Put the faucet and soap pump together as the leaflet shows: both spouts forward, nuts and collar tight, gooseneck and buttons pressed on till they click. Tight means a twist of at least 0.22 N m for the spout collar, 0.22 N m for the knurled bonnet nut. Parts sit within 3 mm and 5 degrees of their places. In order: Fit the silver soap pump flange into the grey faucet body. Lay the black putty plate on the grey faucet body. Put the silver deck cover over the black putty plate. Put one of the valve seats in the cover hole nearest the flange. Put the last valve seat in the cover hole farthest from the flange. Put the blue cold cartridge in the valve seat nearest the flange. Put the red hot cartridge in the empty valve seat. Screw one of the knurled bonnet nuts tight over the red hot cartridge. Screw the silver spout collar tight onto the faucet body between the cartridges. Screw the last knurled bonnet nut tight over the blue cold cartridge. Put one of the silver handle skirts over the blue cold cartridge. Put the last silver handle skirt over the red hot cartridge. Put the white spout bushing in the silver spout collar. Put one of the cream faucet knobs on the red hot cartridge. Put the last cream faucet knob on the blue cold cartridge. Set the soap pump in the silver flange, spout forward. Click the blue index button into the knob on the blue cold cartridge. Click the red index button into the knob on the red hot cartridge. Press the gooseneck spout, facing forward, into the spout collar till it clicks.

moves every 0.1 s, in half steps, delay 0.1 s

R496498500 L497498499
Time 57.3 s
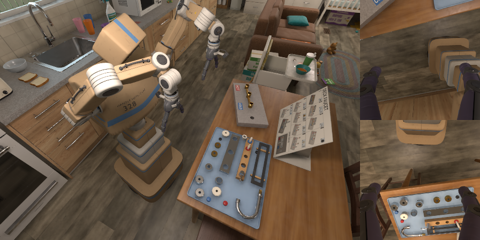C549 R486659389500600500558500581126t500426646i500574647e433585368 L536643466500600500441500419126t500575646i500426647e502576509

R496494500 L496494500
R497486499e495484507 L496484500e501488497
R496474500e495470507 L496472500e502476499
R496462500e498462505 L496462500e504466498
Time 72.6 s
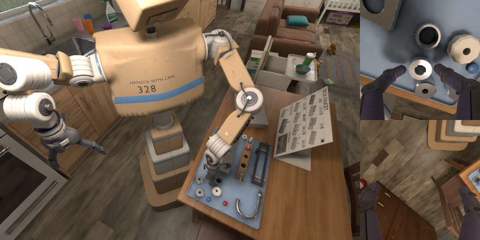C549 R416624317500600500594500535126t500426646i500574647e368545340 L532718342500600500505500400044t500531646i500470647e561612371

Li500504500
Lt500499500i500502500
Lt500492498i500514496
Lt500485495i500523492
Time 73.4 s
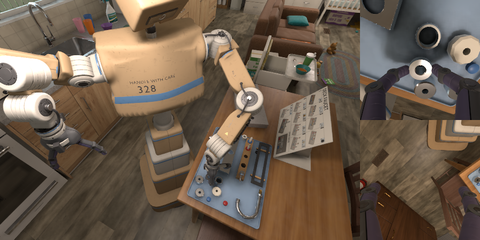C549 R416624317500600500594500535126t500426646i500574647e368545340 L532718342500600500505500400032t500526645i500477646e561612371

hold
L501476502
L504454505
L530456521
L557466539500498500500
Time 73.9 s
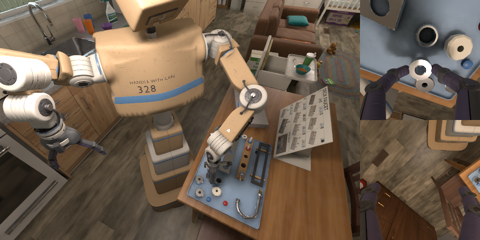C549 R416624317500600500594500535126t500426646i500574647e368545340 L533712342500600500505500400032t500526645i500476646e563609371

L582474558
L596480574501498502500
L600484583503498501500e590474567
L598486588502498499500e584474577
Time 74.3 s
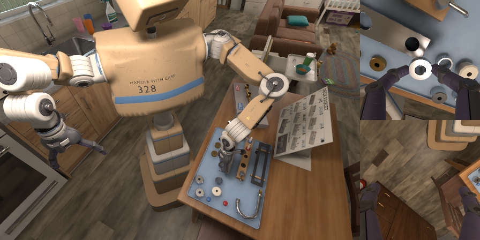C549 R416624317500600500593500535126t500426646i500574647e368545340 L551707356500600499507499400032t500526645i500476646e582604381

L593488591500498500500e578476589
L588490595501496502500e574488607
L585490601e565496620
L582492605502498499500
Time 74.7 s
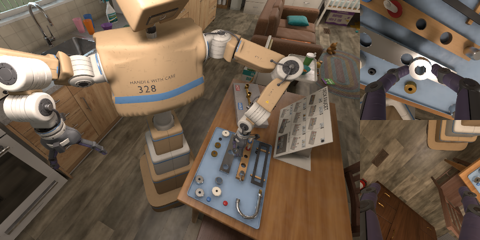C549 R416624317500600500594500535126t500426646i500574647e368545341 L571705376500600500509500400032t500526645i500476646e600599401

L578492607e537494631
L573492609500498500500
L568494614500496500500
L564496614
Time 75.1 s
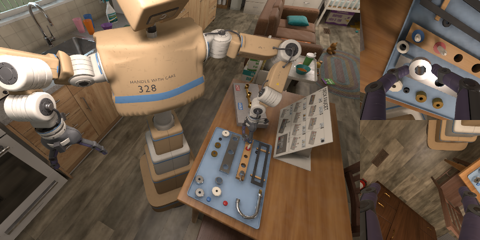C549 R416624317500600500594500535126t500426646i500574647e368545340 L588703400500600500510500401032t500526645i500476646e609597431

L558496616502498499500
L552496617502496499500
L548500617
L541502611499498498500
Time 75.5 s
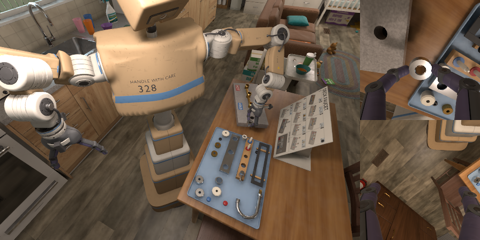C549 R416624317500600500594500535126t500426646i500574647e368545340 L601703425500600500513500401032t500526645i500476646e605593459

L529506588499498498500
L517510563
L509508531
hold
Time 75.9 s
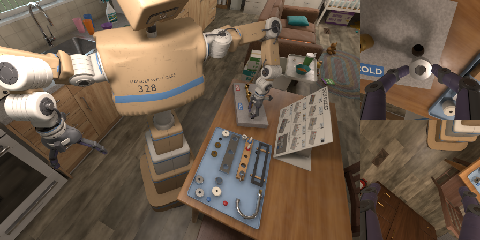C549 R416624317500600500594500535126t500426646i500574647e368545340 L607706443500600500514500401032t500526645i500476646e600589472

hold
L496496500
L498498501
L514502502
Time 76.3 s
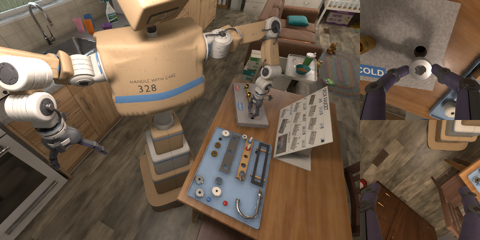C549 R416624317500600500593500535126t500426646i500574647e368545340 L607706443500600500513500401032t500526645i500476646e600589472

L526508503
L519508502
L505506502
hold
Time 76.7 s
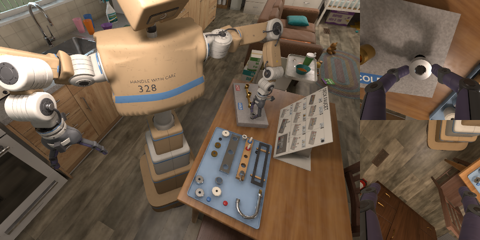C549 R416624317500600500594500535126t500426646i500574647e368545340 L611708443500600500513500401032t500526645i500476646e601590470

L498498501
hold
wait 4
L496498500
hold
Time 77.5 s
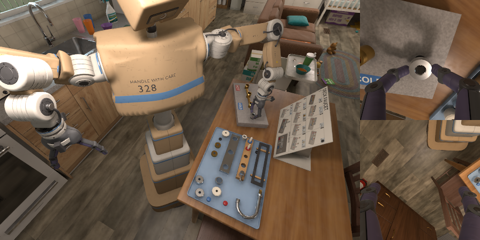C549 R416624317500600500594500535126t500426646i500574647e368545340 L611708443500600500513500401032t500526645i500476646e601590469

hold
L498496501
hold
L498498501
L501500502
L502504504
L499506503e510500484
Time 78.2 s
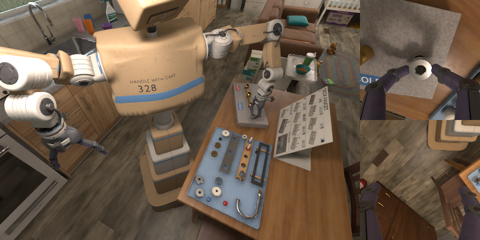C549 R416624317500600500594500535126t500426646i500574647e368545340 L611709443500600500514500401032t500526645i500476646e601590469

L498508501
L498508501
L498508501
L496506502
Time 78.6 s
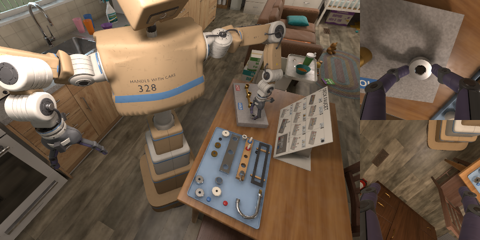C549 R416624317500600500594500535126t500426646i500574647e368545340 L612711443500600500514500401032t500526645i500476646e603590466

L496506502
L498508501
hold
L498500501
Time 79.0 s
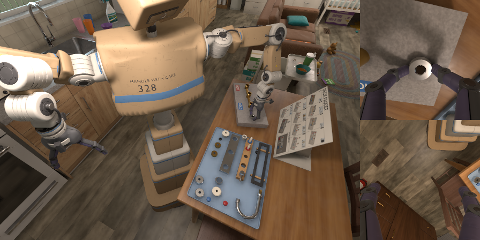C549 R416624317500600500594500535126t500426646i500574647e368545340 L612713443500600500513500401032t500526645i500476646e604592464

L498498501
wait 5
Lt500488497i500518495
Lt500497499i500504499
Lt500502500i500499500
L497498499t500503500i500497500
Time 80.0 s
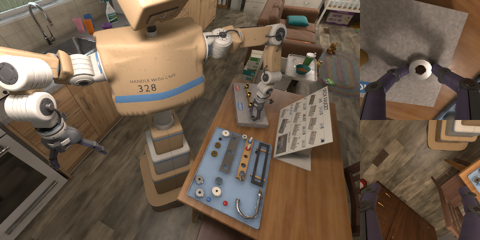C549 R416624317500600500594500535126t500426646i500574647e368545340 L612713443500600500513500401034t500527646i500476646e604592464

Lt500505500i500494500
Lt500505500i500493500
Lt500506500i500493500
Li500494501
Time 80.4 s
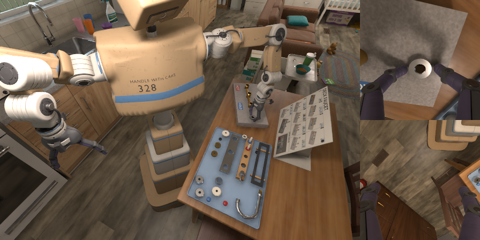C549 R416624317500600500594500535126t500426646i500574647e368545340 L612713443500600500513500401045t500532646i500471646e604592463

L498490501t500501500i500495501
L497470495500496500500t500499500
L498454477500490500500t500508500i500490500
L494456445500480500500t500509500
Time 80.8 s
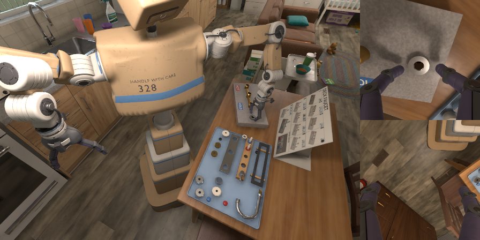C549 R416624317500600500594500535126t500426646i500574647e368545340 L612710442500600500516500401052t500534646i500465647e603590466

L491462418500470500500i500494500
L491472407501466502500
L491482404500466500500
L491486402500464500500
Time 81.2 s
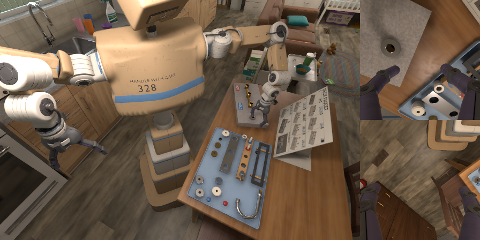C549 R416624317500600500594500535126t500426646i500574647e368545340 L610703424500600500537500407068t500543646i500458647e604591462

L490490405500464500500
L491494407500464500500
L490496405500464500500
L491498402500464500500
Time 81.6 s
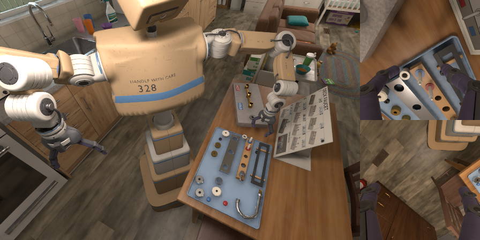C549 R416624317500600500593500535126t500426646i500574647e368545340 L609701402500600500561500421068t500543646i500458647e608595446

L490502405500466500500
L490508405500466500500
L490514405500464500500
L491522407499464498500
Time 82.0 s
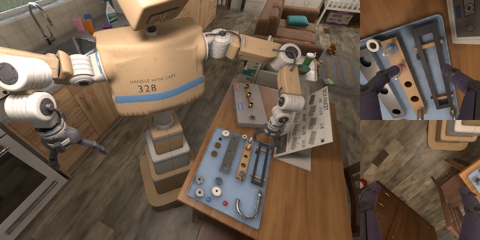C549 R416624317500600500594500535126t500426646i500574647e368545340 L607703381499600500580501440068t500543646i500458647e608600427

L490530416499468498500
L493536444499478498500
L494536465497488499500
L498520487
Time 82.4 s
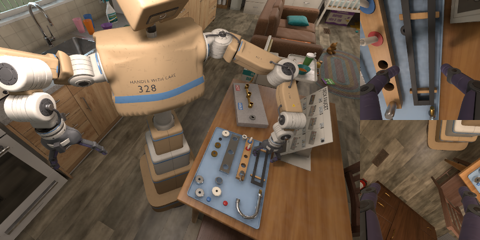C549 R416624317500600500593500535126t500426646i500574647e368545340 L605711365499600500591501458068t500543646i500458647e602607409

L499502498499500498500
hold
hold
hold
hold
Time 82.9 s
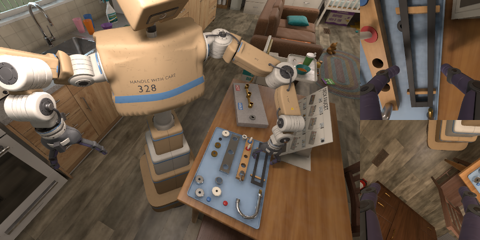C549 R416624317500600500594500535126t500426646i500574647e368545340 L605713364500600500591500458068t500543646i500458647e600609407

L500498504
hold
L500496504
hold
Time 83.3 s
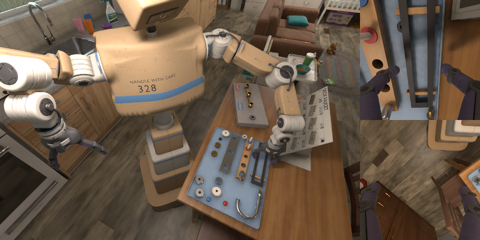C549 R416624317500600500594500535126t500426646i500574647e368545340 L606713364500600500591500458068t500543646i500458647e600609407

hold
L498516501
L499532503
L499532503
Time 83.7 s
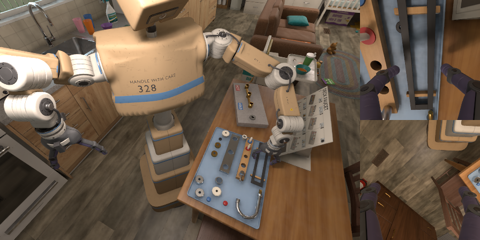C549 R416624317500600500594500535126t500426646i500574647e368545340 L606715365500600500591500458068t500543646i500458647e600610406

L498524501t500499500
L497514504t500494500i500508499
L494504505t500495500i500505500
Lt500496500i500506500
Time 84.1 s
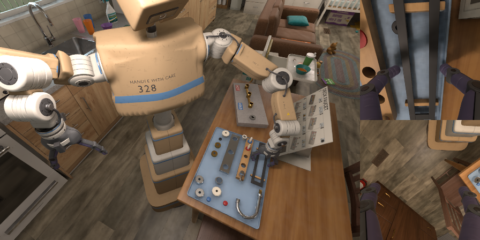C549 R416624317500600500594500535126t500426646i500574647e368545340 L606720365500600500591500458062t500540646i500461646e597614405

L497500504t500489499i500515498
Lt500499500i500500501
Lt500498500i500503500
Lt500491499i500514498
Lt500483497i500526493
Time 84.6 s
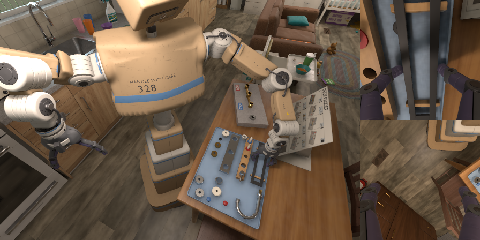C549 R416624317500600500594500535126t500426646i500574647e368545340 L605721365500600500591500458054t500536646i500465647e597614405

Lt500481496i500528492
Lt500479495i500529491
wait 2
L499458503i500529491
L499424503
L499444503
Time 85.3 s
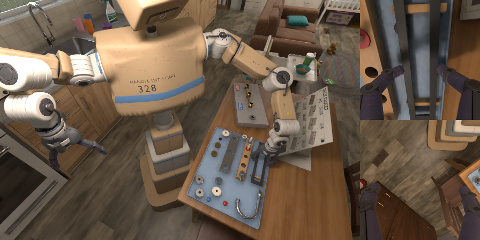C549 R416624317500600500594500535126t500426646i500574647e368545340 L605717365500600500591500458052t500535646i500467646e599612406

L499478503
L498494501
hold
hold
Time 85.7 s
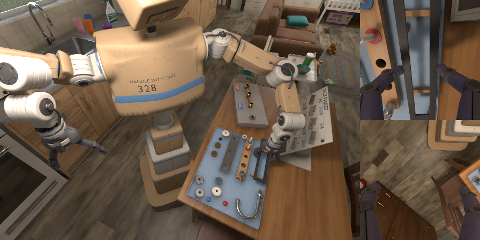C549 R416624317500600500594500535126t500426646i500574647e368545340 L605710365500600500591500458052t500535646i500467646e601608408

hold
B499502505
B496506518
B493512535
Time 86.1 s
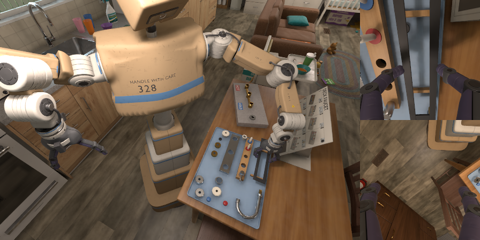C549 R417624317500600500593500536126t500426646i500574647e368545340 L606710366500600500591500459052t500535646i500467646e601608409

B490517549
B487521558
B487521559
B489519553
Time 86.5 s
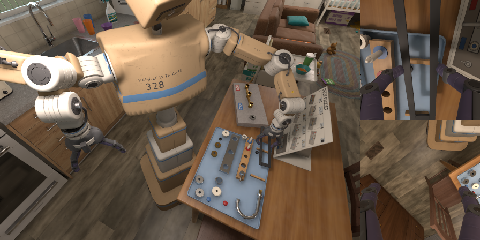C549 R436624317500600500588500548126t500426646i500574647e384545334 L616711392500600500596500472052t500535646i500467646e606608434

B492513539
B495508523
hold
hold
